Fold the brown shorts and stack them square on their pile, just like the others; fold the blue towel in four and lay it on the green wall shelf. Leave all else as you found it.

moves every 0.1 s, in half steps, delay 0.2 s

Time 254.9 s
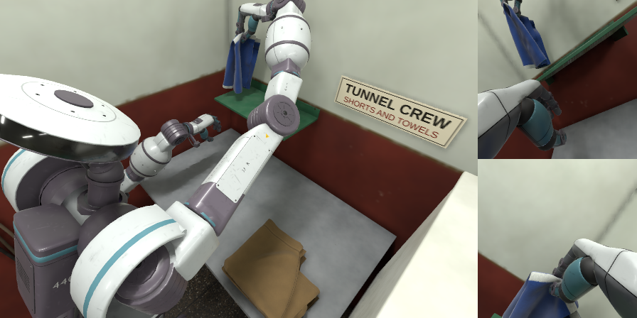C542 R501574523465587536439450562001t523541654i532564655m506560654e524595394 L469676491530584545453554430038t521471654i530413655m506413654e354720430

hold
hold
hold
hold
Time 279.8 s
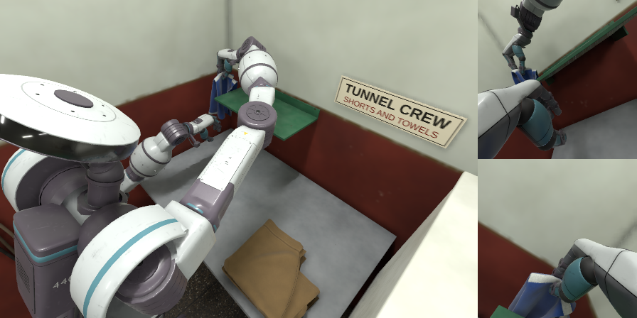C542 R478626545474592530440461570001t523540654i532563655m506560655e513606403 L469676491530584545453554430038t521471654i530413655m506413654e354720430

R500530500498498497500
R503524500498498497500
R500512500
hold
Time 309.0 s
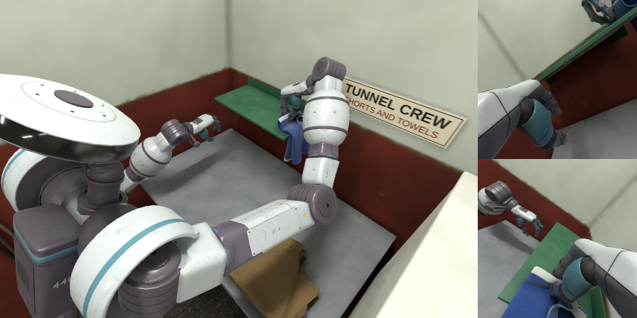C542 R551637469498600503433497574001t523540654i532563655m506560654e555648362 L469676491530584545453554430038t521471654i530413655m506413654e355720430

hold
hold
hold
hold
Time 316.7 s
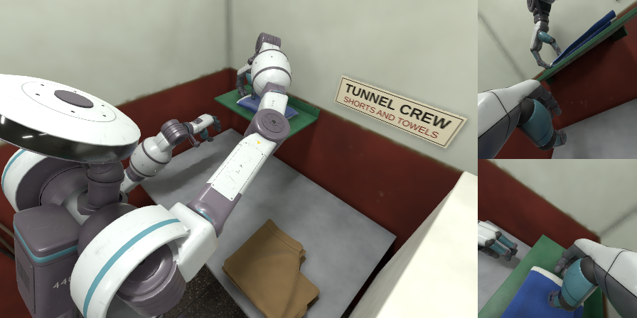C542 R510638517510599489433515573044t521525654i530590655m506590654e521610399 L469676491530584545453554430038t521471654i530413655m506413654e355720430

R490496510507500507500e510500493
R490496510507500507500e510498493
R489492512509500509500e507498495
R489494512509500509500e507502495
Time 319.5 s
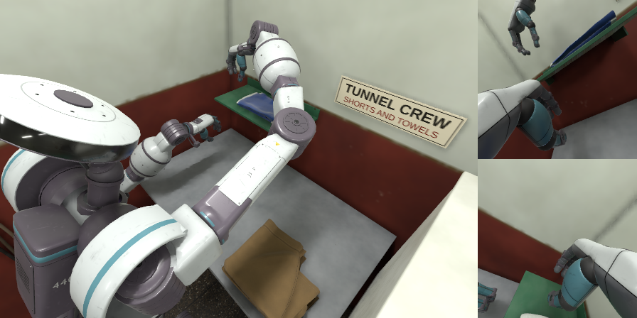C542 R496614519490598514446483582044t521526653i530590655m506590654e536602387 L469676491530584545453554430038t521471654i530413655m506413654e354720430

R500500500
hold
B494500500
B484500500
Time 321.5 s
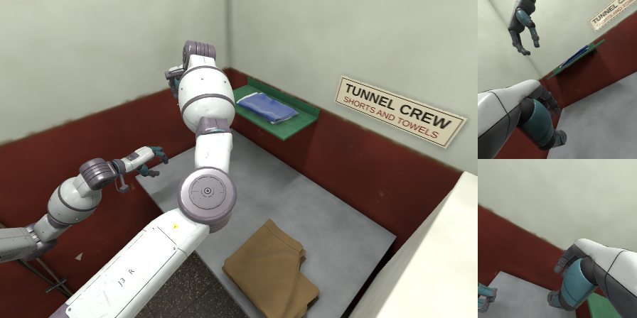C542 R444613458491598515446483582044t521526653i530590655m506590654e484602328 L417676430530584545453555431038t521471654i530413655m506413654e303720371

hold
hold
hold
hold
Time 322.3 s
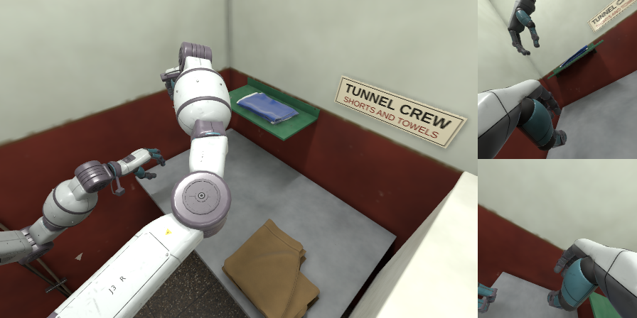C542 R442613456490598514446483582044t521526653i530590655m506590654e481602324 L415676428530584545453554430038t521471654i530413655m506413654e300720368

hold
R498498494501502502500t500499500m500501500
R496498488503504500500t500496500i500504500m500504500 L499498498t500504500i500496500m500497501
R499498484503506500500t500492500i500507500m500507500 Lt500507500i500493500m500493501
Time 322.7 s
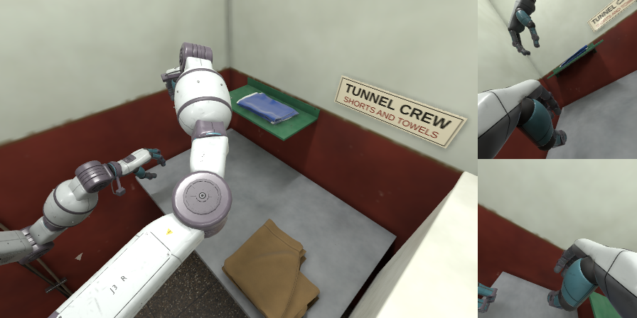C542 R442614457490598514446483582044t521526653i530590655m506590654e481602324 L415676429530584545453554430038t521471654i530413655m506413654e300720368

R499498481504508502500t500490500i500510500m500510500 L502498499t500510500i500490500m500490500
R498498480504508502500t500489500i500511500m500511500 L501498502t500511500i500489500m500489500
R498498477504508502500t500489500i500511500m500511500 L500496500t500512500i500489500m500489500
R496496476505510504500t500488500i500511500m500511500 Lt500512500i500489500m500489500
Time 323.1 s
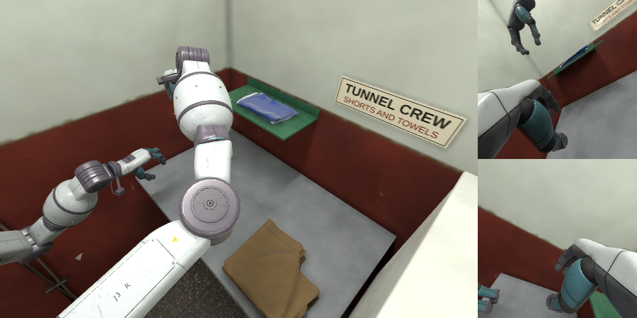C542 R442613454490598517449481584057t521519653i530597655m506597654e486602320 L415676428530584545453554430050t521477654i530407655m506407655e300720368

R497496475505510504500t500488500i500511500m500511500 L500498500t500512500i500489500m500489500
R496498473505510504500t500488500i500511500m500511500 L500498500t500511500i500489500m500489500
R496498473506510501500t500488500i500511500m500511500 L500496500t500511500i500489500m500489500
R496498473506510501500t500489499i500510500m500511500e526492467 Lt500511500i500489500m500488500
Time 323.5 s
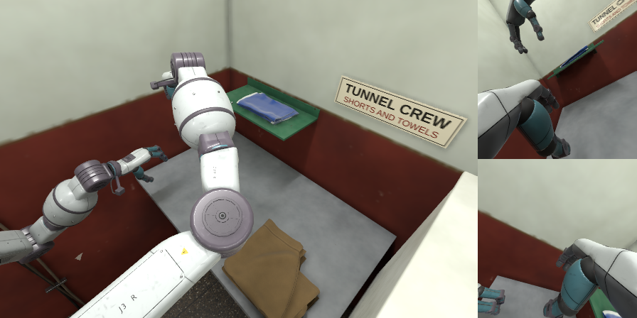C542 R441613449490597521457476587089t521503654i530613655m506613654e492603314 L415675428530584545453554430082t521493654i530391655m506391655e301720368

R496496473505510504500t500490498i500508500m500512500e524490468 L500496500t500511500i500489500m500488500
R496496473505510504500t500492499i500505500m500509500e523492469 Lt501511498i500491499m500489499
R496500473505510504500i500505499e523496467 L500498500t501508498i500492498m500491499
R496498476505508504500 L500496500i500495499m500495500
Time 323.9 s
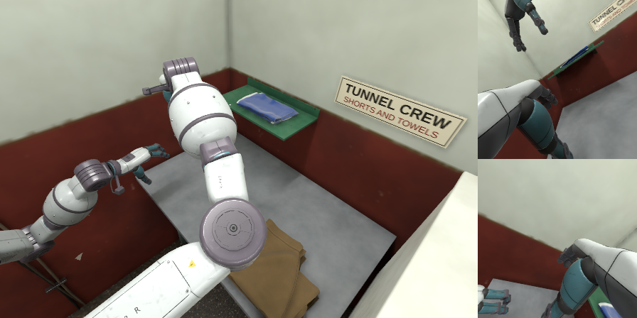C542 R440612443490596526464472589116t521490652i530626655m506627655e498602307 L415675428530584545453554430110t521507653i530376655m506376655e301719369

R497500478504508502500
R496500481504508502500 Lt500501500
R496498481504508502500 L501498502
R497498482503506500500
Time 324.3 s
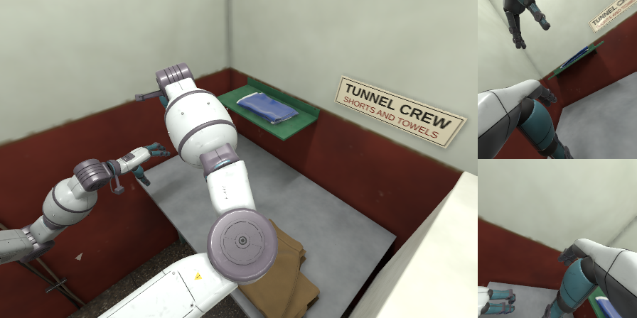C542 R439612438490595530470468590119t521486652i530630654m506630655e502601301 L415674428530584545453554430119t522513652i530370653m506370655e301719369

R497498485503504500500 L502498499
hold
R500500497
hold
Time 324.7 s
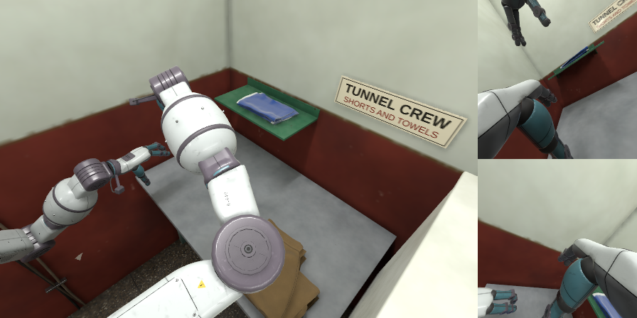C542 R439611435491594533474466590119t521486652i530630654m506630655e504600297 L415674428530584545453554430119t522514652i530370653m506370655e301719369

L498500501
hold
hold
hold
hold
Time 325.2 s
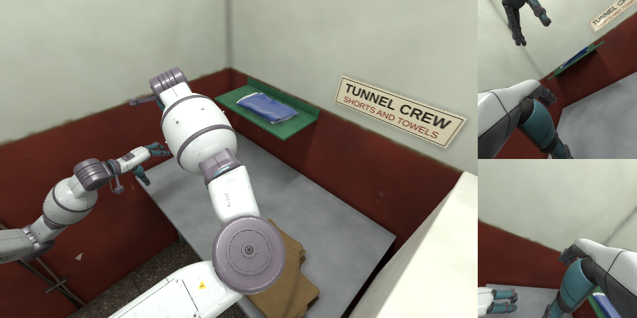C542 R439611435491594533474466590119t521486652i530630654m506630655e504600297 L415674428530584545453554430119t522514652i530370653m506370655e301719369

hold
hold
hold
hold
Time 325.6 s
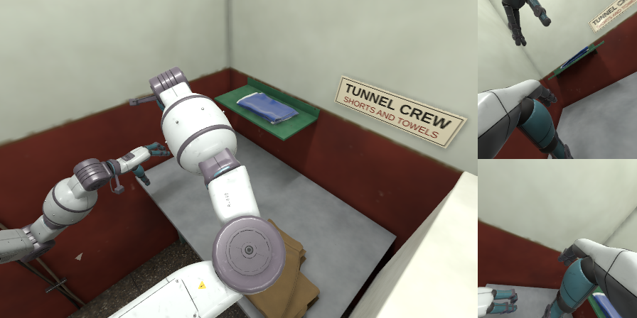C542 R439611435491594533474466590119t521486652i530630654m506630655e504600297 L415674428530584545453554430119t522514652i530370653m506370655e301719369

hold
hold
hold
hold
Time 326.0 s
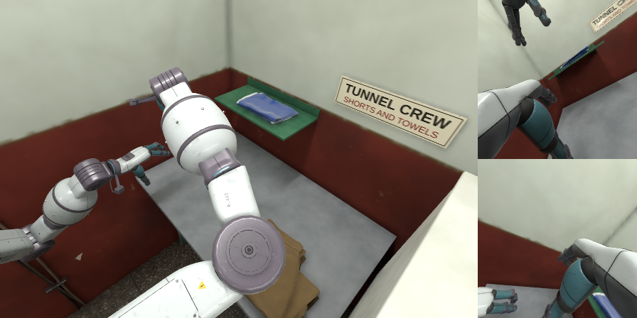C542 R439611435491594533474466590119t521486652i530630654m506630655e504600297 L415674428530584545453554430119t522514652i530370653m506370655e301719369

done
